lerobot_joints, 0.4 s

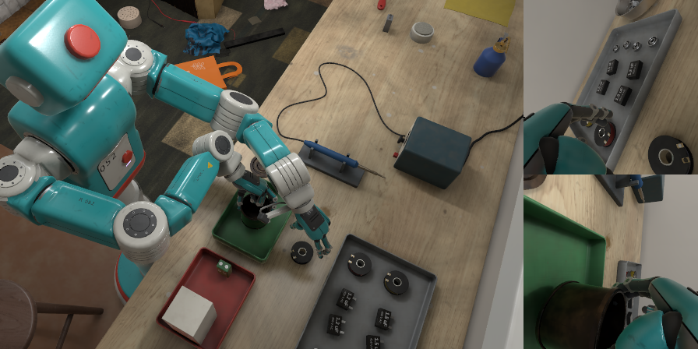R joints 91 -2 -95 93 40 -93 56, 367 70 946, 25 -43 -87, 87 50 0, 53, tips 10 0 83, 16 63 83, 4 64 83, -6 26 38, -14 26 34. L joints 77 13 -51 63 44 -75 20, 495 47 971, 0 0 -100, -96 29 0, 63, tips 10 8 81, 16 -69 82, 4 -70 83, -7 -26 44, -14 -25 40. Torso joints 355. Camera 524 -242 1704, -21 44 -87, 88 47 3
{"right_j1.pos": 91.3, "right_j2.pos": -1.7, "right_j3.pos": -95.0, "right_j4.pos": 93.4, "right_j5.pos": 40.5, "right_j6.pos": -93.2, "right_j7.pos": 55.8, "right_grip.pos": 84, "right_thumb_x.pos": 10.0, "right_thumb_y.pos": -0.3, "right_thumb_z.pos": 82.5, "right_index_x.pos": 16.0, "right_index_y.pos": 62.7, "right_index_z.pos": 82.6, "right_middle_x.pos": 4.1, "right_middle_y.pos": 63.5, "right_middle_z.pos": 82.6, "right_ring_x.pos": -6.1, "right_ring_y.pos": 26.2, "right_ring_z.pos": 38.1, "right_little_x.pos": -13.7, "right_little_y.pos": 25.8, "right_little_z.pos": 34.4, "left_j1.pos": 77.0, "left_j2.pos": 13.2, "left_j3.pos": -51.4, "left_j4.pos": 63.2, "left_j5.pos": 44.3, "left_j6.pos": -75.2, "left_j7.pos": 20.3, "left_grip.pos": 100, "left_thumb_x.pos": 10.0, "left_thumb_y.pos": 7.8, "left_thumb_z.pos": 81.3, "left_index_x.pos": 15.9, "left_index_y.pos": -69.4, "left_index_z.pos": 82.1, "left_middle_x.pos": 4.3, "left_middle_y.pos": -69.7, "left_middle_z.pos": 82.7, "left_ring_x.pos": -6.9, "left_ring_y.pos": -26.0, "left_ring_z.pos": 43.9, "left_little_x.pos": -14.1, "left_little_y.pos": -25.3, "left_little_z.pos": 39.9, "t1.pos": 355.0}

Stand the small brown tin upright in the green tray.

{"right_j1.pos": 90.4, "right_j2.pos": -1.5, "right_j3.pos": -95.8, "right_j4.pos": 93.4, "right_j5.pos": 39.5, "right_j6.pos": -92.7, "right_j7.pos": 56.3, "right_grip.pos": 61, "right_thumb_x.pos": 10.8, "right_thumb_y.pos": 22.9, "right_thumb_z.pos": 81.1, "right_index_x.pos": 14.8, "right_index_y.pos": 49.1, "right_index_z.pos": 82.8, "right_middle_x.pos": 4.2, "right_middle_y.pos": 52.7, "right_middle_z.pos": 81.7, "right_ring_x.pos": -6.2, "right_ring_y.pos": 26.2, "right_ring_z.pos": 38.1, "right_little_x.pos": -13.5, "right_little_y.pos": 25.8, "right_little_z.pos": 34.3, "left_j1.pos": 77.0, "left_j2.pos": 13.2, "left_j3.pos": -51.4, "left_j4.pos": 63.2, "left_j5.pos": 44.2, "left_j6.pos": -75.2, "left_j7.pos": 20.3, "left_grip.pos": 100, "left_thumb_x.pos": 9.9, "left_thumb_y.pos": 7.6, "left_thumb_z.pos": 81.3, "left_index_x.pos": 15.9, "left_index_y.pos": -69.4, "left_index_z.pos": 82.1, "left_middle_x.pos": 3.6, "left_middle_y.pos": -69.7, "left_middle_z.pos": 82.7, "left_ring_x.pos": -6.9, "left_ring_y.pos": -26.1, "left_ring_z.pos": 43.7, "left_little_x.pos": -13.8, "left_little_y.pos": -25.3, "left_little_z.pos": 39.9, "t1.pos": 355.0}
